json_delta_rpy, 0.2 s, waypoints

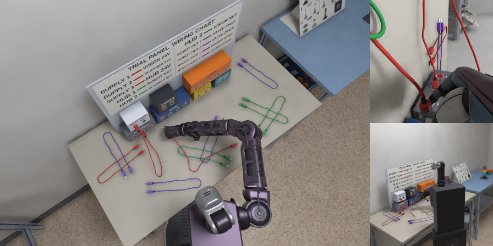R 532 147 66, 65 35 -68, -48 88 -1, 1, tips 13 29 104, 13 48 105, 5 37 53, -8 36 47, -19 35 43. Base. Camera 41 89 1322, 38 -3 -92, -9 -100 -1

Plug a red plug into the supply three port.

{"arm": {"position": {"x": -20.9, "y": 40.6, "z": 2.8}, "rotation": {"roll": -0.4, "pitch": 0.3, "yaw": 6.5}, "grip": 0.00, "thumb": {"thumb_x": 0.4, "thumb_y": 9.7, "thumb_z": -3.6}, "index": {"index_x": 1.8, "index_y": -10.5, "index_z": -3.8}, "middle": {"middle_x": -0.1, "middle_y": 0.0, "middle_z": -0.1}, "ring": {"ring_x": 0.0, "ring_y": 0.1, "ring_z": -0.3}, "little": {"little_x": 0.9, "little_y": -0.8, "little_z": 0.6}}, "base": {"forward": 0.1, "left": -0.1, "turn_left": 0.0}}
